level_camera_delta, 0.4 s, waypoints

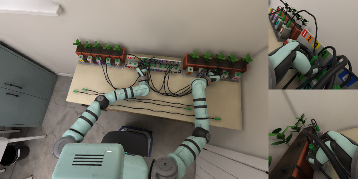R 446 863 364, 32 42 85, 93 2 -36, 3, tips 16 27 89, 15 49 91, 6 36 56. L -14 873 448, 53 11 84, 85 -1 -53, 3, tips 17 -28 90, 15 -50 91, 6 -37 55. Base. Camera 940, -10 96 28, 99 10 0

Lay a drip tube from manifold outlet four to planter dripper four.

R500501500500500500510t499495501i499508500m499501506 L500502501500500500511t497506501i499492501m500501507 B500500500
